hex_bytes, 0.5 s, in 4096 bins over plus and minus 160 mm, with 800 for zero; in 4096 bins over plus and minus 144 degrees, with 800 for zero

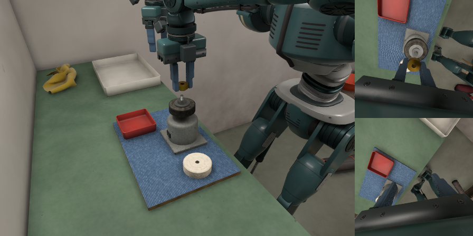R -70 245 812, 2 100 0, 34 -1 94, 87. L 5 282 574, 0 100 0, 91 0 42, 29. Base. Camera 489, -2 56 83, 100 3 0

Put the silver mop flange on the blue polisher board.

4F141B8D280080080077C29E64279780380174FFDC800800800
